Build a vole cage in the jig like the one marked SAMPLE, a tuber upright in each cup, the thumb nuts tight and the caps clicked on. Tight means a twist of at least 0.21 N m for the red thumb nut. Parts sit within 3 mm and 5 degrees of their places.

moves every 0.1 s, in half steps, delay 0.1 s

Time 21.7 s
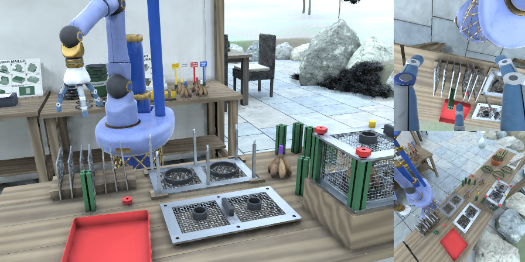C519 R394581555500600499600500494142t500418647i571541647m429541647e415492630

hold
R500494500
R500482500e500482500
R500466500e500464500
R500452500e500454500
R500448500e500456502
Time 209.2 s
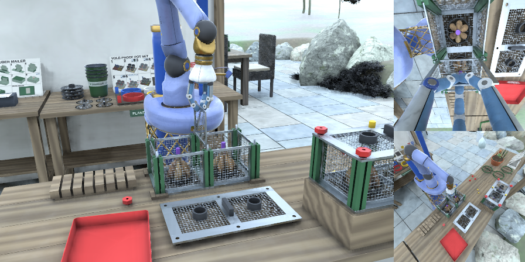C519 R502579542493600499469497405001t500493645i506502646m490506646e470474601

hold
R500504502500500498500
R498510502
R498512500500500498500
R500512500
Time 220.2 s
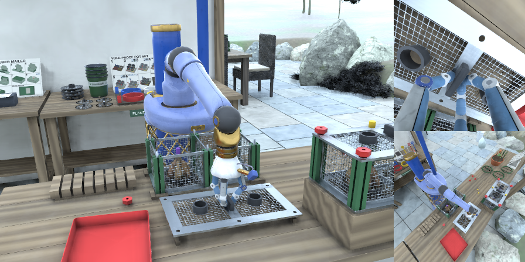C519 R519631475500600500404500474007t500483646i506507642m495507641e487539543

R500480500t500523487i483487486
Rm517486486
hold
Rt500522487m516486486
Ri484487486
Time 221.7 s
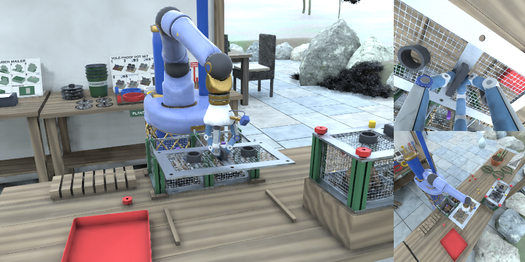C519 R514598490501600499404501473007t500483646i506507642m496507642e477508556

R470476607i486489489m513488489
R470488611504502498500i487489489
R470494611
R468498610t500519490i487489490
R468500610
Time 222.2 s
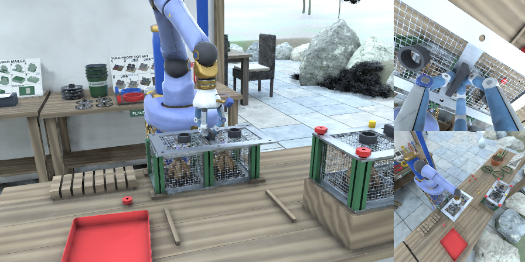C519 R507594518502600499403502474007t500483646i506507642m496507642e470488575

R470504605m512488490e491460569
R473510597504500498500e492470559
R480518568
R489522537
R497516514m512489490
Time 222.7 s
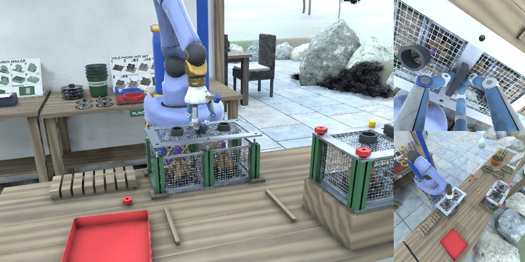C519 R500597541503600500403503474007t500483646i506507642m495507642e469478591

Ri488490490
R500496502
hold
hold
hold
hold
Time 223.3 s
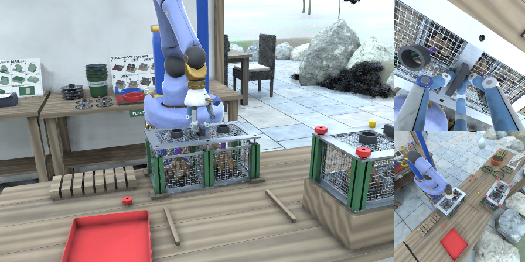C519 R500599542503600501403503474007t500483646i506507642m496507642e469478591

R500498500
hold
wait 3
R498498500
R498500502502502498500
hold
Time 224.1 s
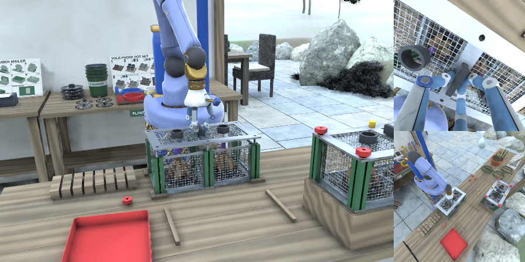C519 R500600542503600501403503474007t500483646i506507642m496507642e469479590

R500498500
hold
hold
hold
R500500500
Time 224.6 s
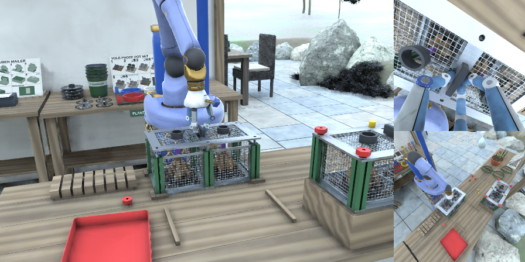C519 R500600542504600502403504475007t500483646i506507642m496507642e468479590

R500508500
R500512500
R500510502
R500504502
hold
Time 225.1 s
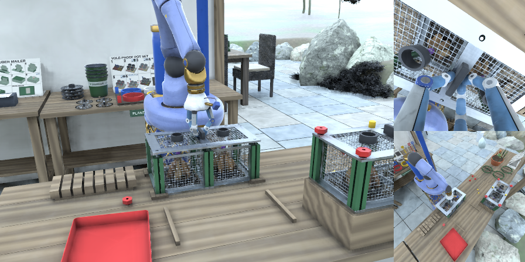C519 R500603542504600502403504475007t500483646i506507642m496507642e468480588

hold
R500502500
R500508500
R498512500
R498510500
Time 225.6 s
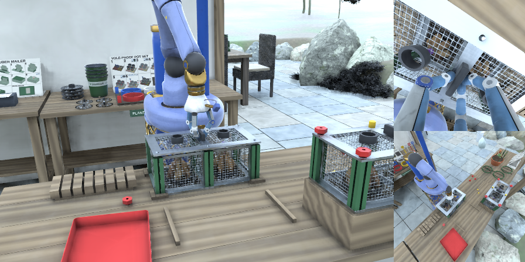C519 R500605542504600502403504475007t500483646i506507642m496507642e468481586

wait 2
R500504500t500515493i490492493m509491493
Rt500505498i497497498m503497498
Rt500499500i501500500m499500500
Rt500499500i501501500m499501500
Rt500498500i501501500m498501500
Rt500498500i502501500m498501500
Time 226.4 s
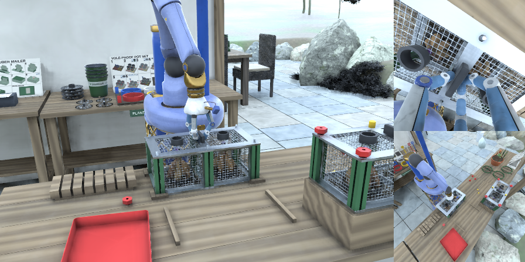C519 R500606542504600502403505475012t500481646i508509643m494509642e468481585

Rt500494500i506502501m492503501
Rt500489501i512504503m484505503
Ri513504503
Rt500495501i510503503m489503503
Rt500499500i509503502m493502502
Rt500501500i508503503m494501502
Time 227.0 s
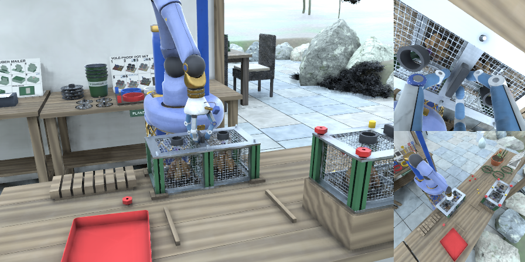C519 R500606542504600502403504475034t500471647i519512645m480513645e468481585

Ri508503503m494502502
Ri508504503
hold
Ri508504503m496502502
R500504500
R500498500t500497500i510506503m494503502
R498476498t500494500i514508502m491505501
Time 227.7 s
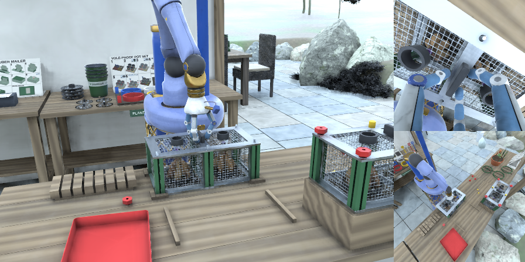C519 R500606542504600501403504475039t500472647i523513646m475514647e468481585

R489452491i513507501m493504500
R461450472i503502499m499501499
R431466448502498500500i496498499e464504501
R413484432500478500500i494497499m503499499e448520481
R409498430498454500500i495498499
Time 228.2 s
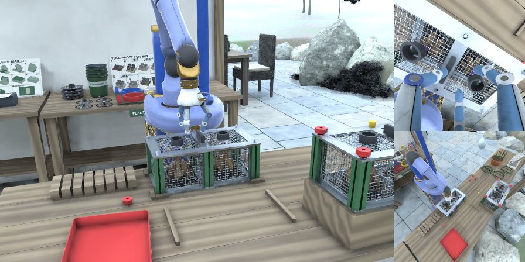C519 R492597536504600502403504474057t500466647i534519648m469518647e465479590

R409506430498430500500
R409510430496414500500
R409516428496406500500e426552465
R409520432496406502500e426558465
R411530432496406502500e430566464
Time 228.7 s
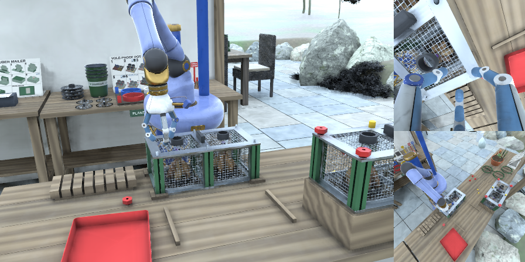C519 R468598518503600502438504422052t500466647i530518647m470517647e447490581

R415540434496404500500
R422556439496404500500
R433572446496406502500
R448590457496406502500e458590464
R465596471496410502500e465586469
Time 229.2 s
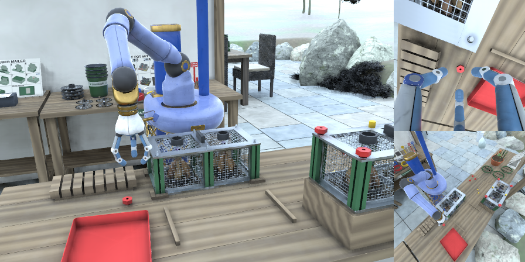C519 R447610501502600501518501402052t500466647i530518647m470517647e431510571

R480582484496428502500
R493562493498448502500
R502534498498470502500
hold
R502500500
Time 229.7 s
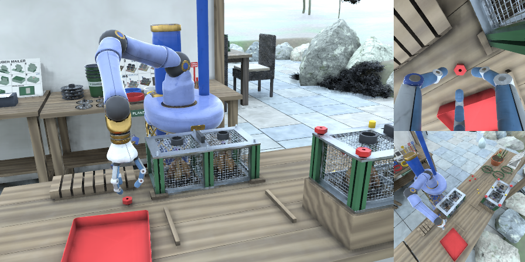C519 R441629497500600500569500427052t500466647i530518647m470517647e426526566

hold
hold
hold
R500516500500504500500
R502534500500508500500
R502544498500510500500
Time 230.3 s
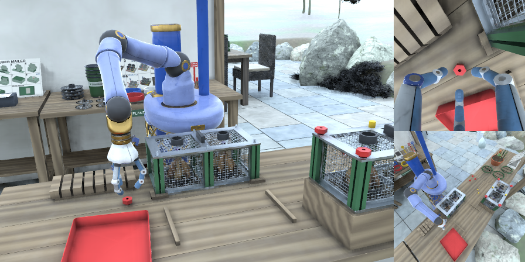C519 R441630497500600500568500427052t500466647i530518647m470517647e426526565

R500542498500508500500
R500538500
R500530500
R500518502
hold
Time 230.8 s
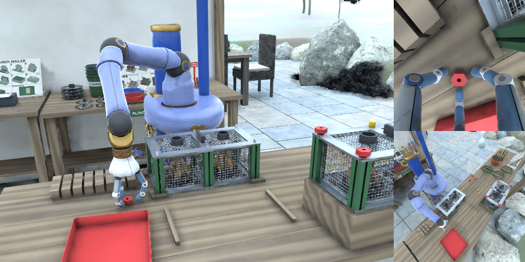C519 R442640497500600500565500424052t500466647i530518647m470517647e427532562

R500500500
Rt500503500i498498500m502499500
Rt500509500i493495500m507496500
Rt500513500i490494500m510494500
Rt500513500i489494500m510494500
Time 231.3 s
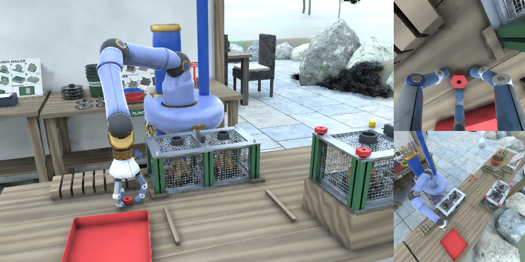C519 R442641497500600500565500424043t500471647i526515647m474515647e427533562

Rt500504499i496498499m504498499
Rt500512495i484491493m515491493
Rt500501500i496498500m501500500
Rt500508498i491495497m509495497
Rt500517492i480488488m520489489
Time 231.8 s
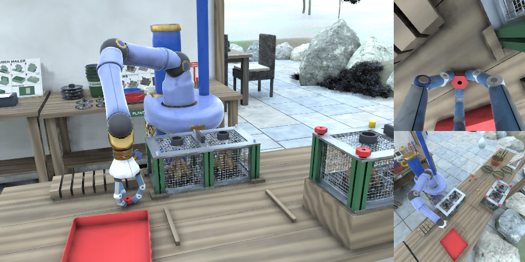C519 R442641497500600500565500424026t500480646i518511647m481511646e427533562

Rt500525485i470483478m530483479
Rt500521488i474485482m526485483
Rt500519490i476486485m524486485
Rt500518491i477486485m523486486
hold
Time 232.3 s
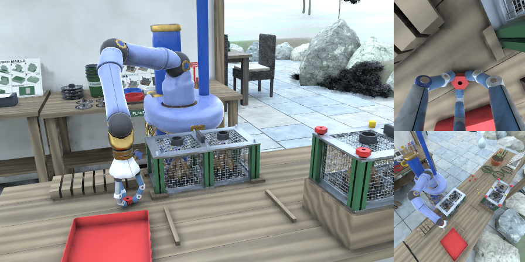C519 R442641497500600500565500424023t500482645i517510646m482511646e427533562

Rt500517491i478486486
R500496500500498500500i478487486
R500476502500488500500m522487487e491492511
R502450502500472500500
R507422505500448500500
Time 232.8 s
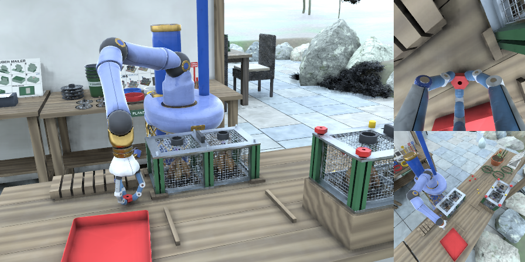C519 R442638497500600500569500428023t500482646i517510646m482510646e426532563

R517404508500424498500
R528398515502412498500
R538400520502410500500e493454533
R553406529502408500500e495458531
R562412534502408498500e499460530
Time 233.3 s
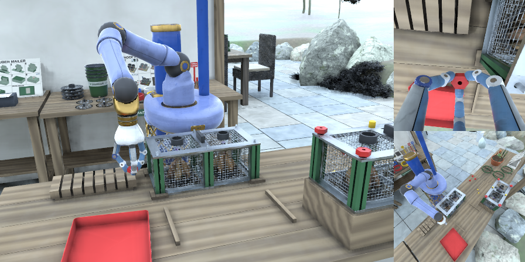C519 R448613500500600499600500490023t500482646i517510646m482510646e424519571

R568424540502410498500e504464524
R570434539502414500500e504472520
R559460532502432500500
R540486522502454500500
R521498510502476498500
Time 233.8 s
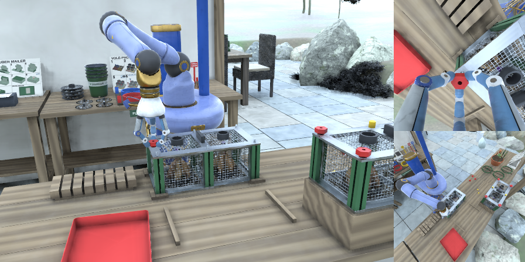C519 R464597510499600499581501558023t500482646i517510646m482510646e425511577

hold
R500500502
hold
hold
hold
R500512498
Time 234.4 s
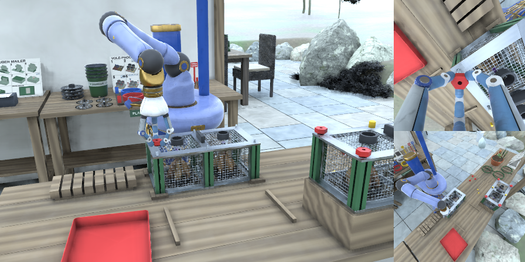C519 R466597511500600499577500563023t500482646i517510646m482510646e425511577

R500524498
R500526498
R500520500500500498500
R498516500
R498514500
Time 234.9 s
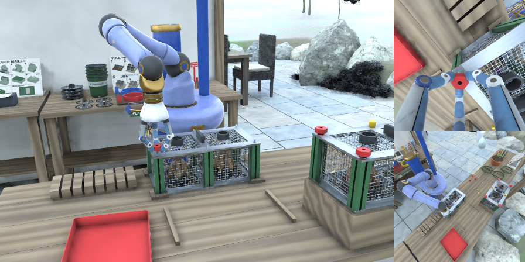C519 R466602510501600500577500563023t500482646i517510646m482510646e424513576

hold
R502502500
hold
Rm523488486
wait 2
R502502500
R502506500500502500500
R502504500500518500500
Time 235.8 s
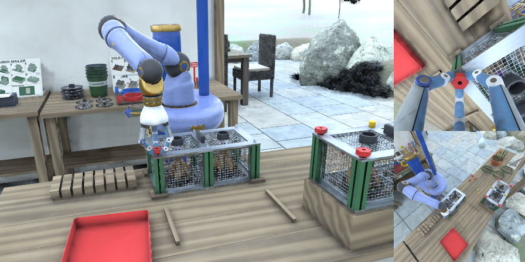C519 R466604510501600499577499563023t500482646i517510646m482510646e424514575

R500504500500538500500
R500504502500570500500t500518491i476487485m523486486e512486501
R500504502500598500500
R500504502500612500500t500519490i475487484m523486485
R502502500500616500500e528472497
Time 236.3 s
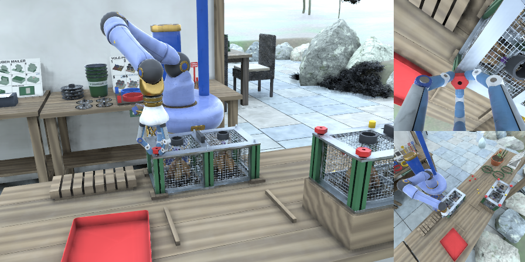C519 R466604510501600499598499522023t500482646i518509646m483511645e427510575

R502502500500614500500
R500502500500614500500
R502502500500616500500t500520490i474487484m524485485e532474499
R502502500500616498500
R500502500500616498500
